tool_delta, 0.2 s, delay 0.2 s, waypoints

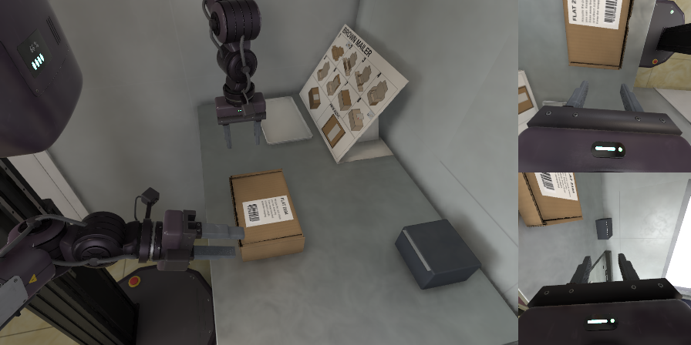R -57 461 284, 93 34 16, 33 -94 6, 50. L -50 479 589, 0 100 0, -98 0 -18, 60. Base. Camera 1456, -2 71 71, 100 2 0

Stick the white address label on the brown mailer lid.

done
